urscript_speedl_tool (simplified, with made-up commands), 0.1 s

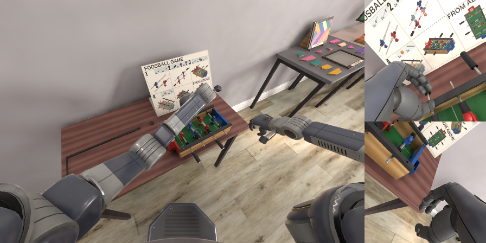R 381 591 387, 24 97 11, -44 0 90, 25, tips 15 27 124, 24 66 126, 7 68 125, -10 40 66, -22 39 59. L 44 566 513, 2 100 1, 53 0 -85, 17, tips 15 -31 124, 24 -63 126, 6 -63 125, -10 -40 66, -22 -39 60. Base. Head 0 53. Camera 701, 0 80 60, 100 0 0

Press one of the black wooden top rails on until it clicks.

right: speedl(in_tool([0.061, 0.164, -0.022, 0.01, 0.15, -0.09]), a=5)
right: rq_move(208)
right: set_thumb([0.001, 0.018, 0.000])
right: set_index([0.000, -0.026, 0.000])
right: set_middle([0.000, -0.032, -0.007])
right: set_ring([0.000, 0.000, 0.000])
right: set_little([0.000, 0.000, 0.000])
left: speedl(in_tool([-0.089, 0.003, 0.013, 0.00, 0.00, 0.00]), a=5)
left: rq_move(230)
left: set_thumb([0.001, -0.027, 0.000])
left: set_index([0.000, 0.026, 0.001])
left: set_middle([0.000, 0.022, 0.001])
left: set_ring([0.000, 0.000, 0.000])
left: set_little([0.000, 0.000, 0.000])
set_base([0.000, 0.000, 0.00])
set_head([0.00, 0.00])
